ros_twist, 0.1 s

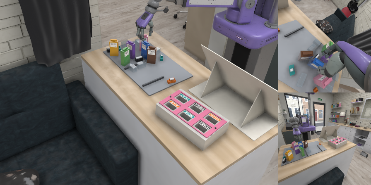R 578 -197 1035, -14 0 -99, 99 6 -14, 42, tips 15 19 122, 23 76 123, 6 76 123, -9 32 79, -18 32 71. Base. Camera 1454 959 1869, -44 -61 -65, -82 58 1

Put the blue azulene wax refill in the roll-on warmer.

twist: {linear: {x: 0.000, y: -0.003, z: -0.020}, angular: {x: 0.00, y: 0.00, z: 0.00}}
gripper: {position: 0.042}
thumb: {thumb_x: 0.000, thumb_y: 0.000, thumb_z: 0.000}
index: {index_x: 0.000, index_y: 0.000, index_z: 0.000}
middle: {middle_x: 0.000, middle_y: 0.000, middle_z: 0.000}
ring: {ring_x: 0.000, ring_y: 0.000, ring_z: 0.000}
little: {little_x: 0.000, little_y: 0.000, little_z: 0.000}
cmd_vel: {linear: {x: 0.000, y: 0.000}, angular: {z: 0.00}}
